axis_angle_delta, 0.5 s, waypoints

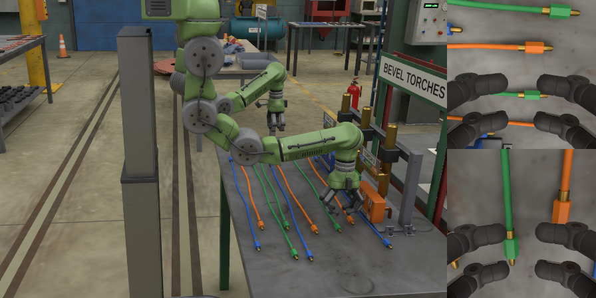R 511 -240 44, 0 -5 -100, 100 -2 0, 22, tips 18 -19 130, 18 19 130, -18 19 130, -18 -19 130. L 441 377 116, 4 0 -100, 0 100 0, 22, tips 18 19 131, 18 -19 131, -18 -19 131, -18 19 131. Base. Camera -17 -1445 738, 12 93 -36, 99 -12 1

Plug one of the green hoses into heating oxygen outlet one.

right position: -1.3 -0.1 -3.6; rotation: -0.17 -0.38 0.91 0.8; gripper: 2.2; index: 0.0 0.1 0.0; middle: 0.0 0.1 0.0; ring: 0.0 -0.1 0.0
left position: 0.0 0.0 0.0; gripper: 2.2; thumb: 0.0 0.0 0.0; index: 0.0 -0.1 0.0; middle: 0.0 -0.1 0.0; ring: 0.0 0.1 0.0
base: 0.0 0.0 0.0
